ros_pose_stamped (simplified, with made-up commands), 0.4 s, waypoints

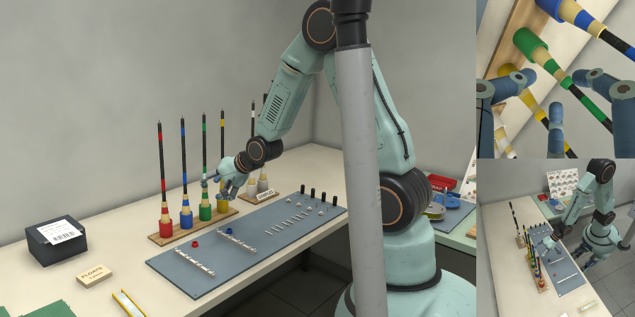R 497 24 125, 76 4 -65, 65 6 76, 44, tips 0 -32 147, 25 15 148, -25 15 148. Base. Camera -342 762 603, 67 -67 -33, -71 -71 1
pose: {position: {x: 0.4965, y: 0.0237, z: 0.1250}, orientation: {x: 0.619, y: 0.665, z: 0.299, w: 0.292}}
gripper: {position: 0.0441}
thumb: {thumb_x: 0.0000, thumb_y: -0.0323, thumb_z: 0.1469}
index: {index_x: 0.0249, index_y: 0.0148, index_z: 0.1475}
middle: {middle_x: -0.0248, middle_y: 0.0148, middle_z: 0.1476}
base: {forward: 0.0000, left: 0.0000, turn_left: 0.000}

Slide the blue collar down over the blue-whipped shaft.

pose: {position: {x: 0.4670, y: 0.0225, z: 0.1146}, orientation: {x: 0.514, y: 0.799, z: 0.183, w: 0.253}}
gripper: {position: 0.0390}
thumb: {thumb_x: 0.0000, thumb_y: -0.0270, thumb_z: 0.1461}
index: {index_x: 0.0238, index_y: 0.0137, index_z: 0.1467}
middle: {middle_x: -0.0237, middle_y: 0.0138, middle_z: 0.1466}
base: {forward: -0.0002, left: -0.0001, turn_left: 0.000}
